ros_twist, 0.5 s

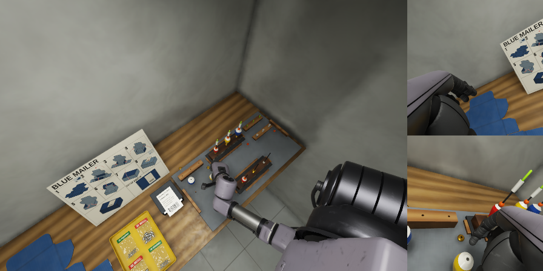R 327 -318 82, 9 5 -99, 58 -81 1, 27, tips 15 17 124, 23 75 126, 5 44 74, -11 40 66, -27 38 59. L 450 340 395, 0 0 -100, -100 0 0, 96, tips 15 12 123, 26 -105 124, 5 -106 125, -16 -106 122, -40 -102 103. Base. Head -54 60. Camera 199 -54 987, 29 -40 -87, -81 -58 0

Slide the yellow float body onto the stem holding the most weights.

right_twist: {linear: {x: 0.000, y: 0.000, z: -0.044}, angular: {x: 0.00, y: 0.00, z: 0.00}}
right_gripper: {position: 0.028}
right_thumb: {thumb_x: 0.000, thumb_y: 0.002, thumb_z: 0.000}
right_index: {index_x: 0.000, index_y: 0.000, index_z: 0.000}
right_middle: {middle_x: 0.000, middle_y: 0.000, middle_z: 0.000}
right_ring: {ring_x: 0.000, ring_y: 0.000, ring_z: 0.000}
right_little: {little_x: 0.000, little_y: 0.000, little_z: 0.000}
left_twist: {linear: {x: 0.000, y: 0.000, z: 0.000}, angular: {x: 0.00, y: 0.00, z: 0.00}}
left_gripper: {position: 0.096}
left_thumb: {thumb_x: 0.000, thumb_y: 0.000, thumb_z: 0.000}
left_index: {index_x: 0.000, index_y: 0.000, index_z: 0.000}
left_middle: {middle_x: 0.000, middle_y: 0.000, middle_z: 0.000}
left_ring: {ring_x: 0.000, ring_y: 0.000, ring_z: 0.000}
left_little: {little_x: 0.000, little_y: 0.000, little_z: 0.000}
cmd_vel: {linear: {x: 0.000, y: 0.000}, angular: {z: 0.000}}
head: {pan: 0.00, tilt: 0.00}
